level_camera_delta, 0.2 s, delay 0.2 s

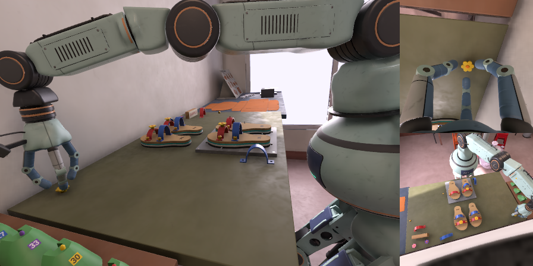R -354 222 430, 0 100 0, -71 0 70, 39, tips 0 -27 147, 24 14 147, -24 14 147. Base. Camera 254, -2 29 96, 100 8 0

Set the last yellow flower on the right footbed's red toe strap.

R498506502500496500501i500501500m500500500 B500500500
